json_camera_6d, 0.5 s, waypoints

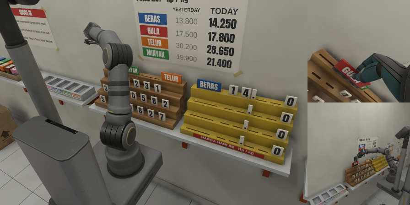R -196 -231 1159, 13 77 62, 55 -58 60, 0, tips 13 33 104, 14 48 105, 5 37 60. Base. Camera 1585, -9 -81 -57
{"arm": {"position": [-0.196, -0.231, 1.159], "rotation": [-0.824, -0.267, 0.500, 0.552, -0.579, 0.600], "gripper": 0.000, "thumb": [0.013, 0.033, 0.104], "index": [0.014, 0.048, 0.105], "middle": [0.005, 0.037, 0.060]}, "base": [0.000, 0.000, 0.000]}

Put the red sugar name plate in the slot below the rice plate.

{"arm": {"position": [-0.029, -0.164, 1.057], "rotation": [-0.819, -0.266, 0.508, 0.559, -0.570, 0.602], "gripper": 0.000, "thumb": [0.013, 0.036, 0.104], "index": [0.014, 0.046, 0.105], "middle": [0.005, 0.037, 0.060]}, "base": [0.000, 0.000, 0.000]}
